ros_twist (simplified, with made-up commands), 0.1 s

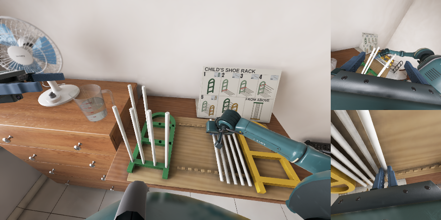R 478 -336 41, 40 -13 -91, 30 95 0, 10. L 463 224 410, 6 -100 -7, -95 -8 29, 110. Base. Camera 111 -16 582, 73 -14 -67, -19 -98 0

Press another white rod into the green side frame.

right_twist: {linear: {x: 0.002, y: 0.015, z: 0.053}, angular: {x: 0.36, y: 0.27, z: -0.31}}
right_gripper: {position: 0.000}
left_twist: {linear: {x: 0.000, y: 0.000, z: 0.000}, angular: {x: 0.00, y: 0.00, z: 0.00}}
left_gripper: {position: 0.110}
cmd_vel: {linear: {x: 0.000, y: 0.000}, angular: {z: 0.00}}
